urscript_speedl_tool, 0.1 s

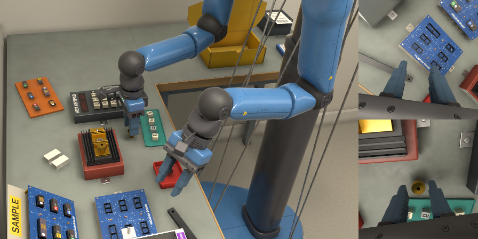R -81 853 1025, 0 100 0, -40 0 92, 37. L 34 746 698, -38 90 -23, -74 -15 65, 40. Base. Camera 895, 5 62 78, 100 -8 0

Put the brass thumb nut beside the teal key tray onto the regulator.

speedl(in_tool([0.002, 0.001, 0.037, 0.00, 0.00, 0.00]), a=5) # right
rq_move(155) # right
speedl(in_tool([0.000, 0.000, 0.000, 0.00, 0.00, 0.00]), a=5) # left
rq_move(147) # left
set_base([0.000, 0.000, 0.00])
